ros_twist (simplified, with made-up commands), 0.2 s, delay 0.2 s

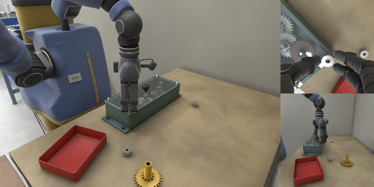R 594 -100 927, -1 -1 -100, 68 -73 0, 26, tips 0 -25 177, 15 23 178, -15 24 178. Base. Camera 1000 -501 1283, -58 65 -48, 74 67 0

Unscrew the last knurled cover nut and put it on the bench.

twist: {linear: {x: 0.005, y: 0.002, z: -0.002}, angular: {x: 0.02, y: -0.02, z: -1.79}}
gripper: {position: 0.031}
thumb: {thumb_x: 0.000, thumb_y: 0.000, thumb_z: 0.000}
index: {index_x: 0.000, index_y: 0.000, index_z: 0.000}
middle: {middle_x: 0.000, middle_y: 0.000, middle_z: 0.000}
cmd_vel: {linear: {x: 0.000, y: 0.000}, angular: {z: 0.00}}
